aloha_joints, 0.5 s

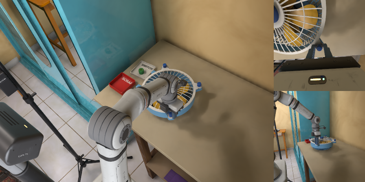R joints -14 9 116 0 54 14, 475 100 106, 1 0 -100, 0 -100 0, 29. Torso joints 371. Camera 20 -334 1095, 36 51 -78, 68 -72 -16
[-0.237, 0.158, 2.024, -0.002, 0.950, 0.239, 0.27, 0.371]

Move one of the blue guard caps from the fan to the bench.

[-0.237, 0.165, 2.026, -0.001, 0.943, 0.239, 0.00, 0.371]
